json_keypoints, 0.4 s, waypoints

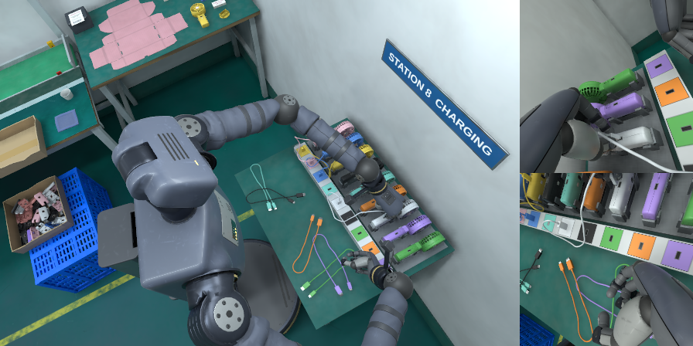R 413 -101 111, -77 46 -44, 61 34 -71, 11, tips 17 28 107, 17 66 108, 6 43 74, -10 40 66, -22 39 60. L 598 -3 105, 10 2 -99, -48 87 -3, 0, tips 12 -37 125, 16 -53 126, 7 -45 63, -11 -43 56, -22 -42 50. Base. Camera 234 -307 1224, -1 47 -88, 96 -25 -14
{"right": {"points": [505.8, -156.2, 162.8, 403.6, -106.1, 121.7, 422.7, -95.4, 99.4], "thumb": [17.4, 28.4, 106.6], "index": [17.3, 65.8, 107.9], "middle": [6.0, 43.5, 73.9], "ring": [-9.9, 39.9, 65.9], "little": [-21.6, 38.9, 59.5]}, "left": {"points": [585.5, -5.9, 224.1, 593.3, 5.4, 104.4, 602.9, -12.1, 105.1], "thumb": [12.4, -36.9, 125.3], "index": [16.3, -53.0, 126.1], "middle": [6.6, -45.4, 62.6], "ring": [-10.5, -42.7, 55.9], "little": [-22.1, -41.9, 50.5]}, "base": [0.0, 0.0, 0.000]}

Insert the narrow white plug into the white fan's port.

{"right": {"points": [505.8, -156.3, 162.8, 403.5, -106.3, 121.8, 422.8, -95.3, 99.1], "thumb": [16.7, 29.0, 106.9], "index": [17.9, 65.9, 107.2], "middle": [6.0, 43.6, 74.2], "ring": [-9.9, 40.5, 64.9], "little": [-21.3, 38.8, 59.6]}, "left": {"points": [587.6, -6.0, 222.1, 594.2, 5.3, 102.4, 604.1, -12.5, 103.0], "thumb": [16.5, -51.9, 120.6], "index": [18.5, -39.4, 121.2], "middle": [6.7, -45.1, 63.2], "ring": [-10.7, -42.9, 55.8], "little": [-21.7, -41.9, 50.4]}}
